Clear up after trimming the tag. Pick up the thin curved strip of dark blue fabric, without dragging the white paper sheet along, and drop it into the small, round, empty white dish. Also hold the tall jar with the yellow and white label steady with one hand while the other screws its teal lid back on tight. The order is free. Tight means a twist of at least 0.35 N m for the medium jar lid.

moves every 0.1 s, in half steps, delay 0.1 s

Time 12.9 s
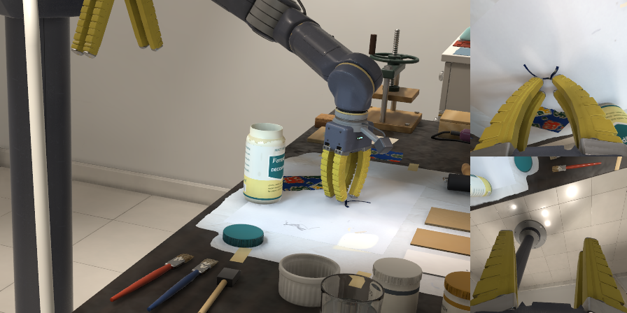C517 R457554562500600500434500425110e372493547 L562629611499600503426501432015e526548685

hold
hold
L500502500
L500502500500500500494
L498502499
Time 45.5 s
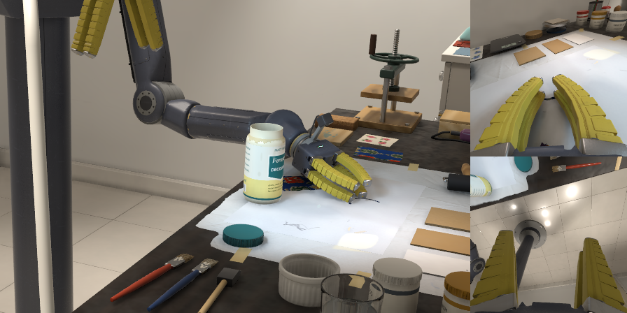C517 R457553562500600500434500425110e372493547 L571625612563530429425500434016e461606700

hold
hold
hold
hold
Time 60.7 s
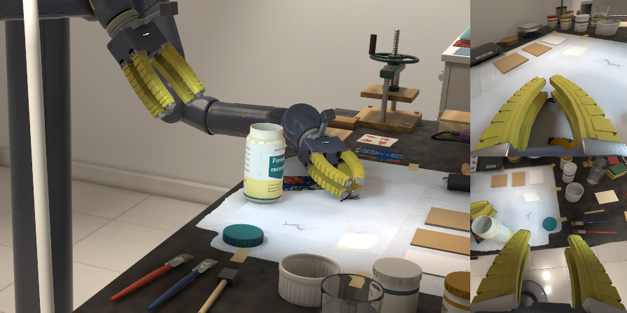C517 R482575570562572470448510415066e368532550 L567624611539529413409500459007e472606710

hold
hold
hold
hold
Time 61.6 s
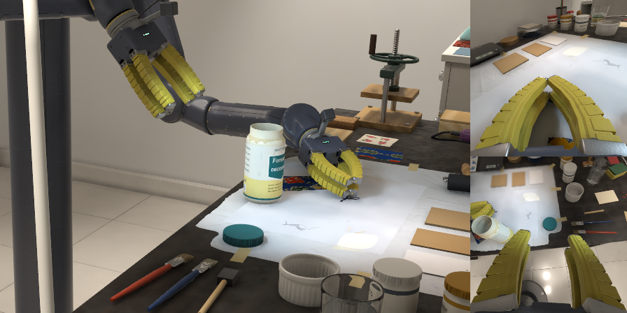C517 R482575570562572470448510415066e368532550 L567624611539529413409500459000e472606710

hold
hold
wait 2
L500502500500500500495
hold
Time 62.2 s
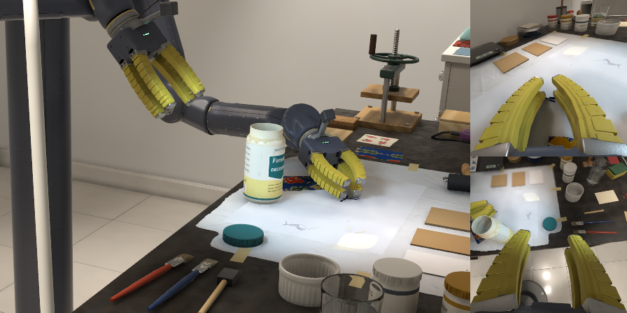C517 R482575570562572470448510415066e368532550 L567624612539529413409500459015e472606710

L500504500
L500504500
L500504500
L500502500500500500488
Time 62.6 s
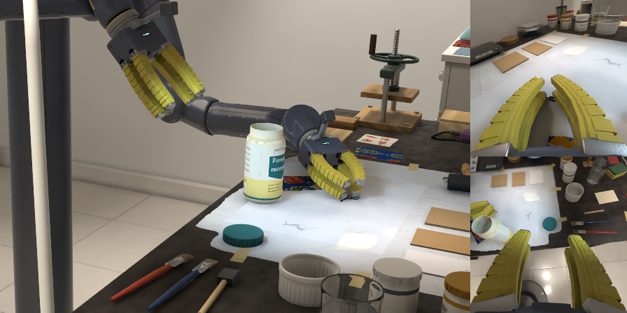C517 R482575570562572470448510415066e368532550 L567625612539529413409500459011e472606710

L501502498
L501502498
L500502497
hold
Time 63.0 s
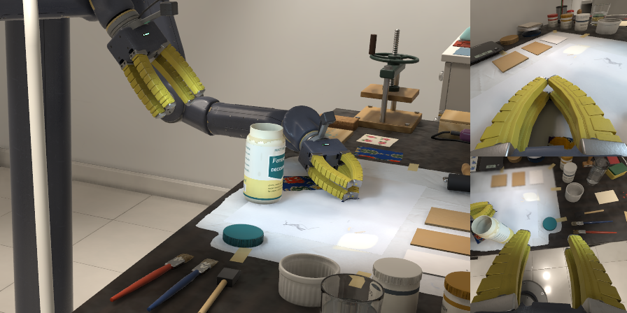C517 R482575570562572470448510415066e368532550 L567625611539529413409500459000e472606710

hold
hold
hold
hold
hold
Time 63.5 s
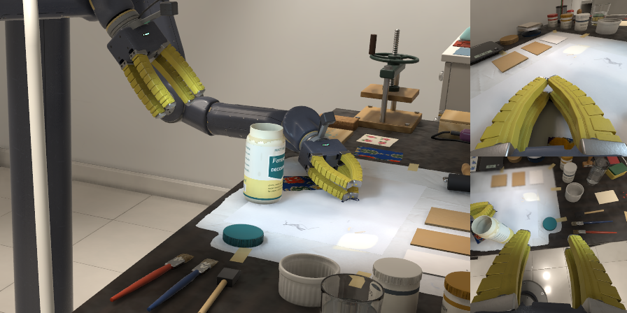C517 R482575570562572470448510415066e368532550 L567625611539529413409500459000e472606710

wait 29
L500498500
L500494500
L500492500
L502488501
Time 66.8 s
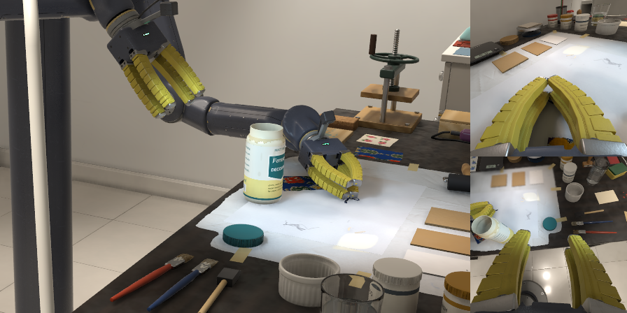C517 R482575570562572470448510415066e368532550 L567625611539529413409500459000e472606710

L500486500
L500484500
L500486500
L500490500
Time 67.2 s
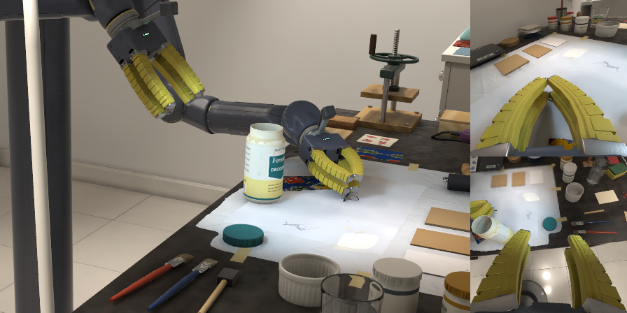C517 R482575570562572470448510415066e368532550 L567622611539529413409500459000e472606710

hold
hold
hold
hold
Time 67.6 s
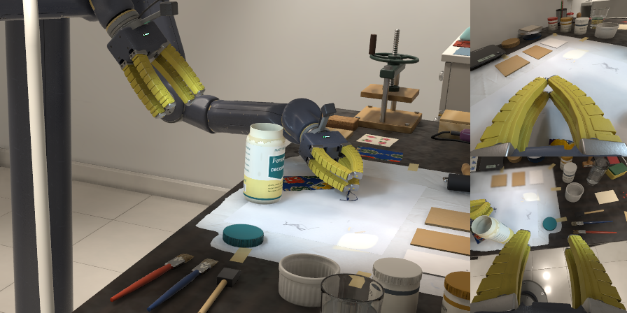C517 R482575570562572470448510415066e368532550 L567621611539529413409500459000e472606710

hold
hold
hold
hold
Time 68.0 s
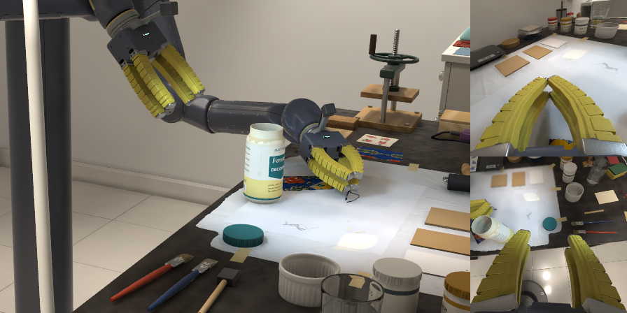C517 R482575570562572470448510415066e368532550 L567621611539529413409500459000e472606710

hold
hold
hold
hold
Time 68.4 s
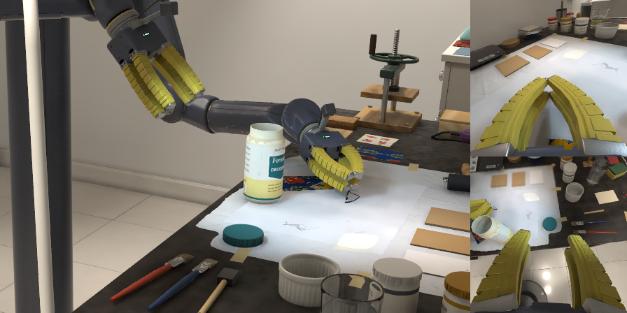C517 R482575570562572470448510415066e368532550 L567621611539529413409500459000e472606710

hold
hold
hold
hold
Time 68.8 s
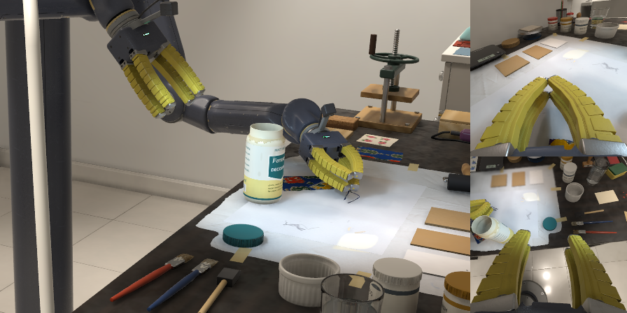C517 R482575570562572470448510415066e368532550 L567621611539529413409500459000e472606710

hold
hold
hold
hold
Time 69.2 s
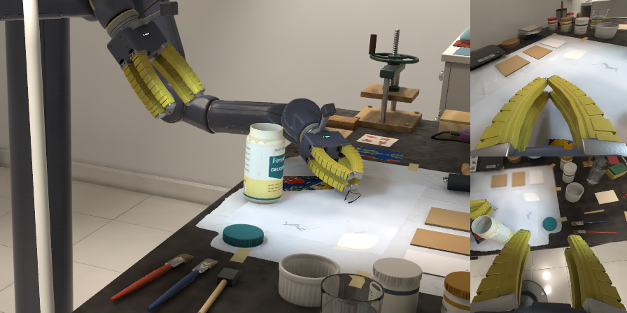C517 R482575570562572470448510415066e368532550 L567621611539529413409500459000e472606710

hold
hold
hold
hold
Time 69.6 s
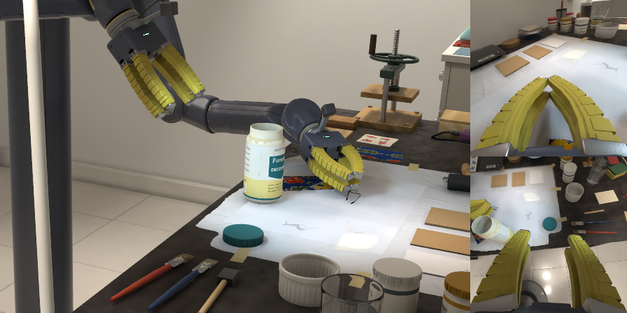C517 R482575570562572470448510415066e368532550 L567621611539529413409500459000e472606710

hold
hold
hold
hold
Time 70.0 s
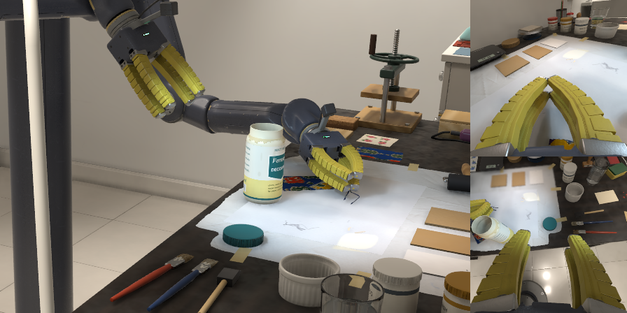C517 R482575570562572470448510415066e368532550 L567621611539529413409500459000e472606710

hold
hold
hold
hold
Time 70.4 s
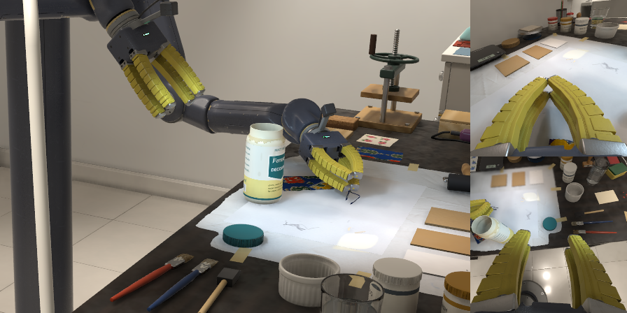C517 R482575570562572470448510415066e368532550 L567621611539529413409500459000e472606710

hold
hold
hold
hold
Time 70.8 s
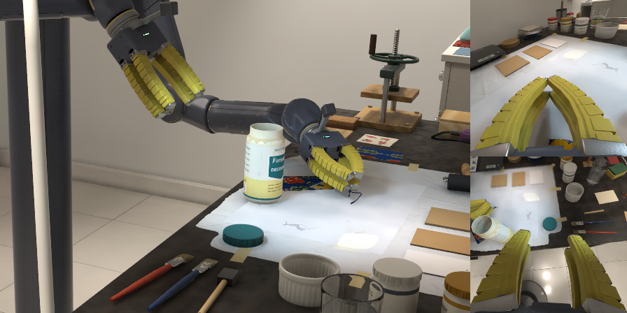C517 R482575570562572470448510415066e368532550 L567621611539529413409500459000e472606710

hold
hold
hold
hold
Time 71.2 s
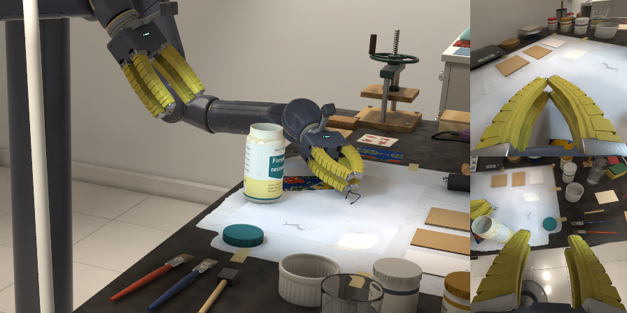C517 R482575570562572470448510415066e368532550 L567621611539529413409500459000e472606710

hold
hold
hold
hold
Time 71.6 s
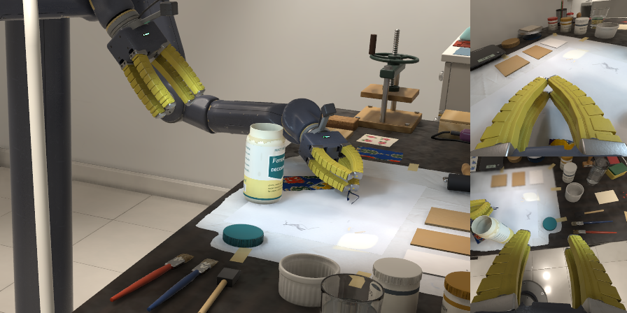C517 R482575570562572470448510415066e368532550 L567621611539529413409500459000e472606710

hold
hold
hold
hold
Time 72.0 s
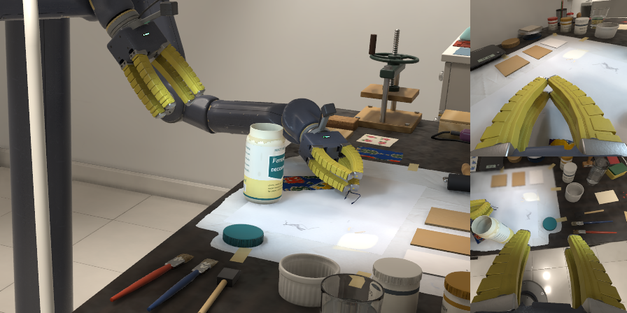C517 R482575570562572470448510415066e368532550 L567621611539529413409500459000e472606710

hold
hold
hold
hold
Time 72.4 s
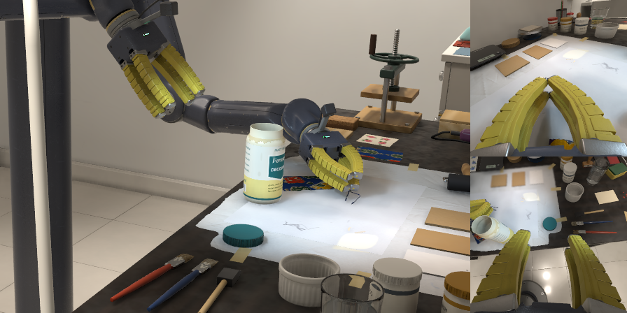C517 R482575570562572470448510415066e368532550 L567621611539529413409500459000e472606710

hold
hold
hold
hold
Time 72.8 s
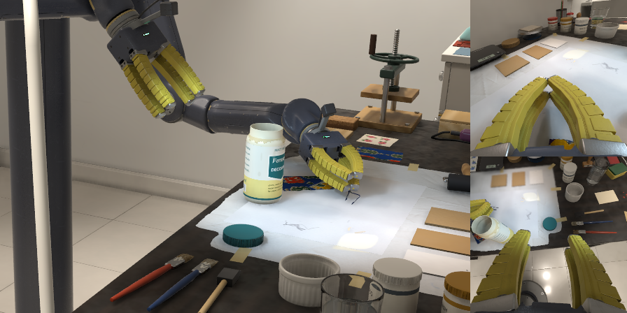C517 R482575570562572470448510415066e368532550 L567621611539529413409500459000e472606710

hold
hold
hold
hold
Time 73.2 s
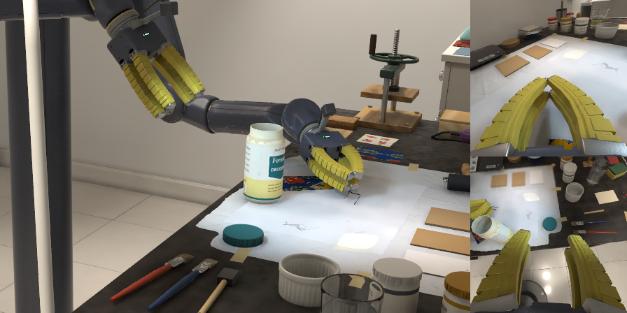C517 R482575570562572470448510415066e368532550 L567621611539529413409500459000e472606710

hold
hold
hold
hold
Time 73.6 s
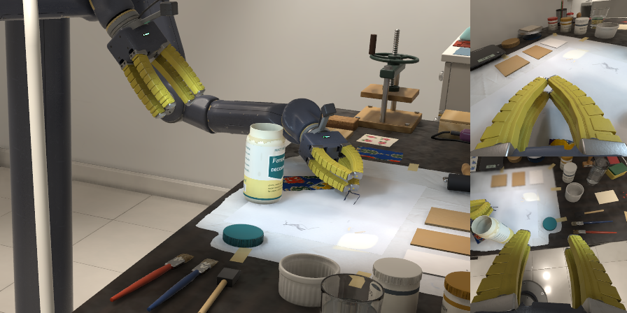C517 R482575570562572470448510415066e368532550 L567621611539529413409500459000e472606710

hold
hold
hold
hold
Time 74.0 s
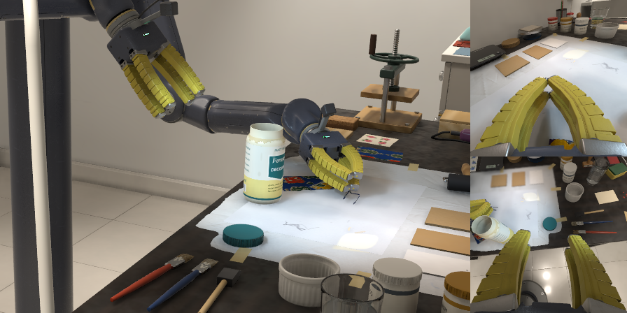C517 R482575570562572470448510415066e368532550 L567621611539529413409500459000e472606710

hold
hold
hold
hold
